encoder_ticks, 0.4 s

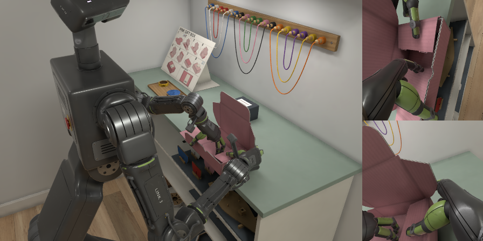R joints 4 23 -15 104 50 -35 41, 502 -101 890, 22 85 -48, 97 -22 6, 86, tips 19 -4 125, 24 98 126, 6 98 125, -10 40 65, -21 39 59. L joints 39 17 -58 104 25 -93 17, 428 32 852, -7 32 -94, -75 60 26, 96, tips 15 12 123, 23 -99 126, 7 -107 125, -10 -40 66, -22 -39 60. Torso joints 461. Base. Camera -153 -862 1614, 40 76 -51, 88 -48 -2
2093,2309,1878,3232,2620,1648,2514,86,19,-4,125,24,98,126,6,98,125,-10,40,65,-21,39,59,2489,2238,1391,3237,2332,994,2246,96,15,12,123,23,-99,126,7,-107,125,-10,-40,66,-22,-39,60,461,0,0,2048

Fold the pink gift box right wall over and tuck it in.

2034,2195,1942,3311,2348,1566,2654,96,13,-15,122,24,109,123,6,105,125,-10,40,66,-21,39,59,2489,2231,1379,3209,2339,980,2238,96,15,13,123,26,-94,127,7,-107,125,-10,-40,66,-21,-39,60,460,0,0,2048
